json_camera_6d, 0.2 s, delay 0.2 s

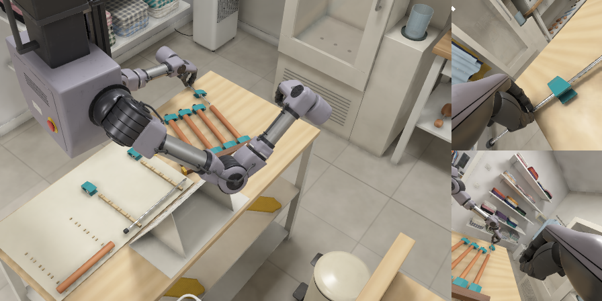R 179 -166 1667, -23 25 94, -29 -94 18, 0, tips 14 40 124, 21 50 125, 5 50 124, -12 41 60, -27 39 55. L -167 -298 2209, -9 61 79, -77 47 -44, 2, tips 15 -38 124, 21 -55 125, 5 -55 125, -12 -43 56, -28 -41 51. Base. Camera 2231, 5 -68 -73
{"right": {"position": [0.179, -0.166, 1.667], "rotation": [-0.930, 0.234, -0.285, -0.291, -0.940, 0.178], "gripper": 0.000, "thumb": [0.014, 0.040, 0.124], "index": [0.021, 0.050, 0.125], "middle": [0.005, 0.050, 0.124], "ring": [-0.012, 0.041, 0.060], "little": [-0.027, 0.039, 0.055]}, "left": {"position": [-0.167, -0.298, 2.209], "rotation": [0.637, 0.643, -0.425, -0.766, 0.466, -0.442], "gripper": 0.002, "thumb": [0.015, -0.038, 0.124], "index": [0.021, -0.055, 0.125], "middle": [0.005, -0.055, 0.125], "ring": [-0.012, -0.043, 0.056], "little": [-0.028, -0.041, 0.051]}, "base": [0.000, 0.000, 0.000]}

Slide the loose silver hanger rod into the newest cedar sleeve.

{"right": {"position": [0.179, -0.166, 1.667], "rotation": [-0.929, 0.234, -0.285, -0.291, -0.940, 0.178], "gripper": 0.000, "thumb": [0.016, 0.044, 0.123], "index": [0.021, 0.049, 0.124], "middle": [0.005, 0.049, 0.125], "ring": [-0.012, 0.041, 0.060], "little": [-0.027, 0.039, 0.055]}, "left": {"position": [-0.158, -0.305, 2.215], "rotation": [0.601, 0.700, -0.386, -0.789, 0.444, -0.424], "gripper": 0.000, "thumb": [0.017, -0.054, 0.118], "index": [0.020, -0.044, 0.121], "middle": [0.005, -0.050, 0.122], "ring": [-0.012, -0.043, 0.056], "little": [-0.028, -0.041, 0.051]}, "base": [0.000, 0.000, 0.000]}
